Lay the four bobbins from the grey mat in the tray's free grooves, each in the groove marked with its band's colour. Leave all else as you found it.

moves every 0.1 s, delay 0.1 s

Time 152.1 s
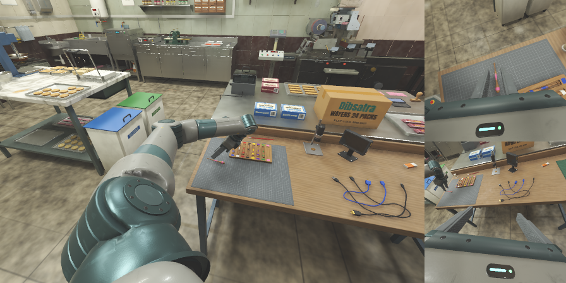C536 R637595291494562578592534479128e635595164 L502654434448582524542500591032e461587380

L500516498500500500500
L500508498
hold
L499500499
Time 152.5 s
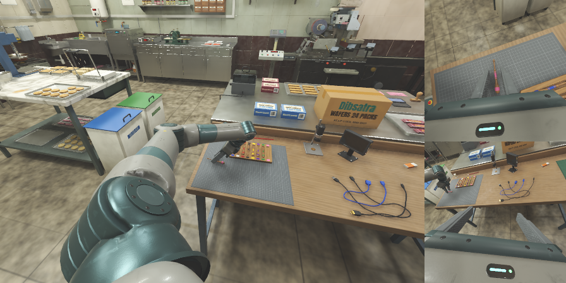C536 R637595291494562578592534479128e635595164 L502660433448582524542500591032e462589379

L499499499500500500468
hold
hold
hold
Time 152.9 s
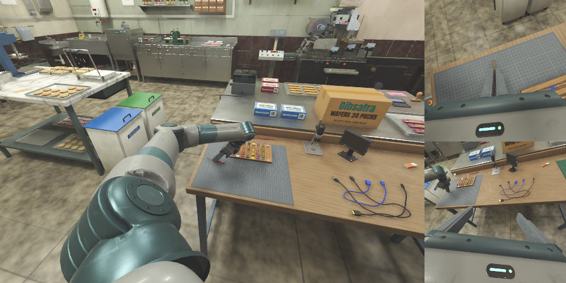C536 R637595291494562578592534479128e635595164 L502660434448582524542500591005e462589379

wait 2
L500490499
L502481499500501500500
L511474501501506500500
L522474504501512501500
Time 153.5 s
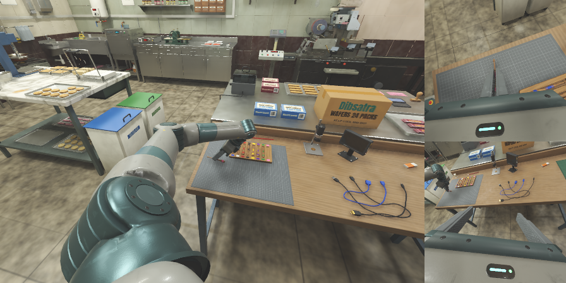C536 R637595291494562578592534479128e635595164 L503655434449582525544500590005e461587380

L533478507502517501500
L538484508502520501500
L540489508502521501500
L541492508502521500500
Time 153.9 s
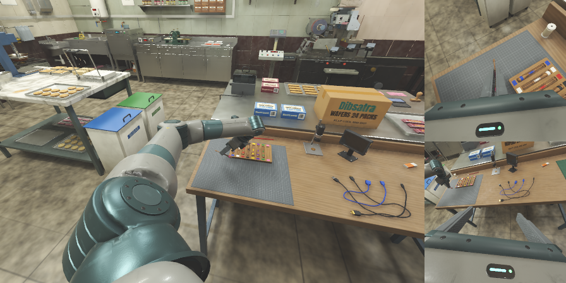C536 R637595291494562578592534479128e635595164 L516649437455581538563499577005e467586381

L541493508502521500500
L541494508502522500500
L541495508502522501500
L541496508502522501500
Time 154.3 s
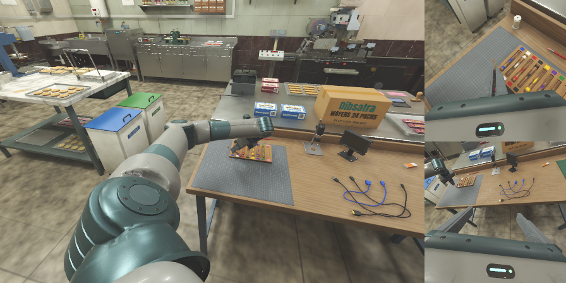C536 R637595291494562578592534479128e635595164 L530648440466580550581499558005e472586381

L542496508502521500500
L541497508502521500500
L541497508502521500500
L541498507502522500500
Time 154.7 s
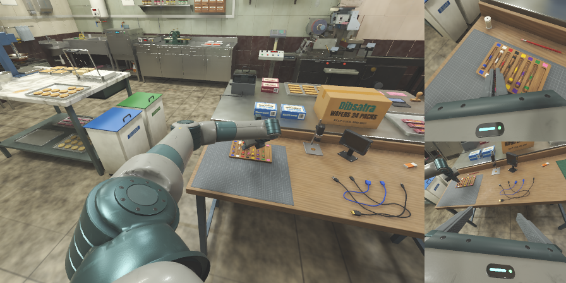C536 R637595291494562578592534479128e635595164 L547647444481578560595499532005e477587381

L541499507502522500500
L541500507502522500500
L541500507502522500500
L541501507502521500500
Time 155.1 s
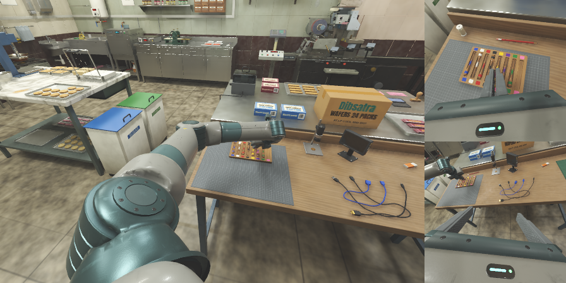C536 R637595291494562578592534479128e635595164 L562648447497577564600499505005e482587380

L540502507502521500500
L538504506502520500500
L531507504501517500500
L522508503501512500500
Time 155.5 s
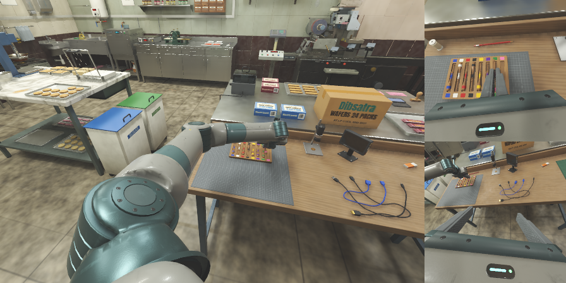C536 R637595291494562578592534479128e634595164 L574649450510576564599500484005e486588380

L512505501
hold
L500499499500501500500
hold
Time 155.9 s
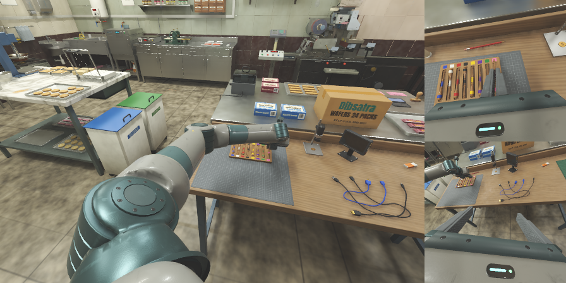C536 R637595291494562578592534479128e634595164 L577651450514576564598500479005e488589379

hold
L499509500e506502498
L500517500e508507496
L500518499e508507496
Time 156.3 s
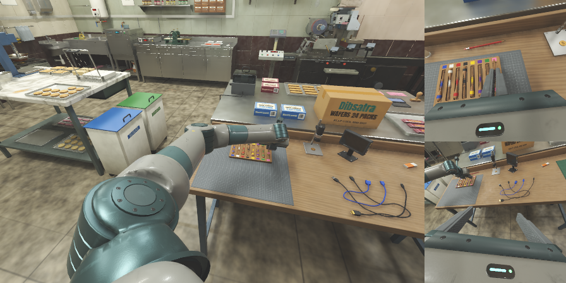C536 R637595291494562578592534479128e635595164 L577655450514576564598500478005e488589379

L500510499501500500510
hold
hold
hold
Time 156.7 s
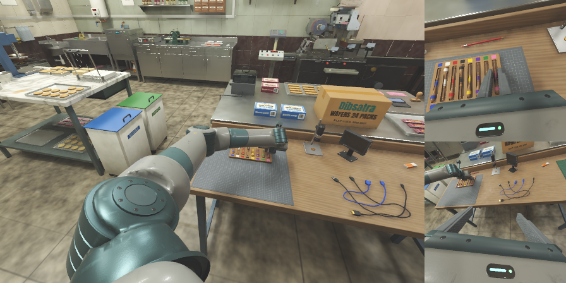C536 R637596291494562578592534479128e634595164 L577657450514575564598500478015e489590378

hold
L500499499
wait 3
L499490498
L499480497
L497467490
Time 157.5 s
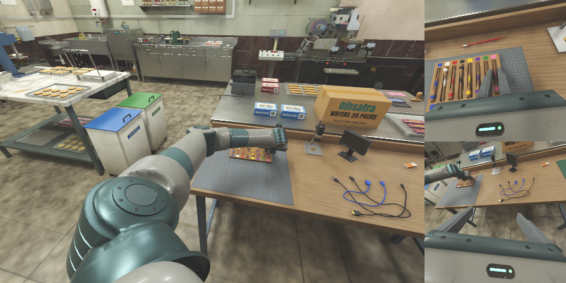C536 R637596291494562578592534479128e634595164 L577656450514575564598500478015e488589379

L495461481500500500540
L492459468500500500540
L490461458499500500540
L489465453499500500537
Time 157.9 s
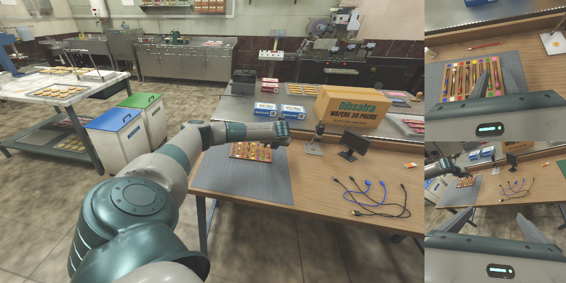C536 R637596291494562578592534479128e634595164 L576643443514575564598500478063e482585381

L489468455
L492473463
L494477475
L497486486
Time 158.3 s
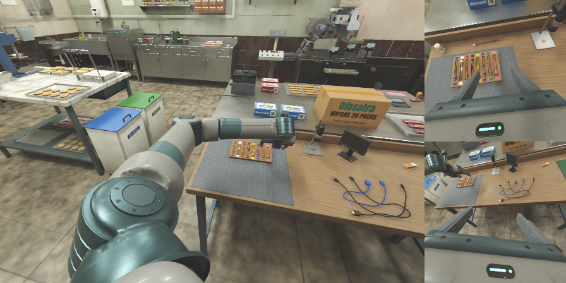C536 R637596291494562578592534479128e635595164 L573632428515575564598500478090e477582382

L498493494
hold
hold
hold
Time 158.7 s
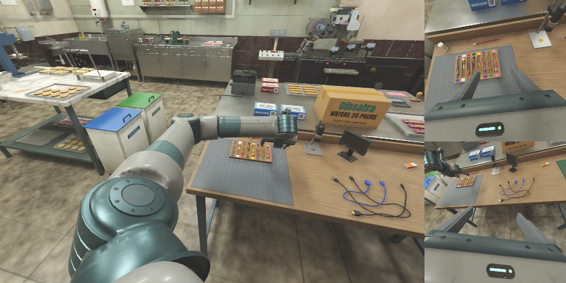C536 R637596291494562578592534479128e634595164 L572630426514576564598500478090e477581382

hold
hold
hold
hold
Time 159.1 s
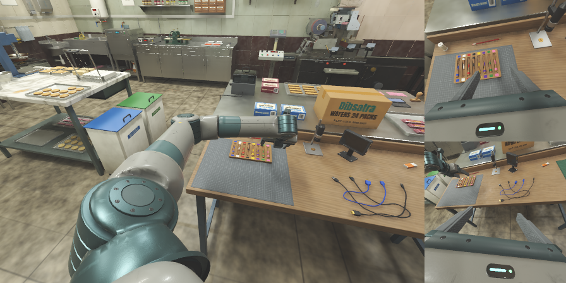C536 R637596291494562578592534479128e634595164 L572630426514576564598500478090e477581382

hold
hold
hold
hold
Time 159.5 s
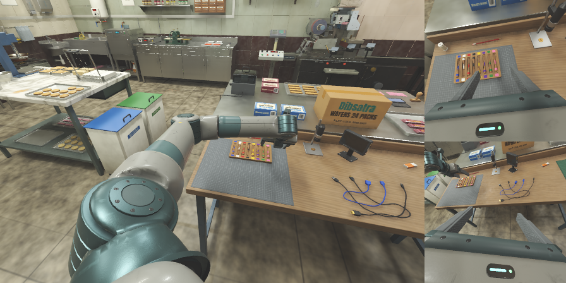C536 R637596291494562578592534479128e634595164 L572630426514576564598500478090e477581382

done
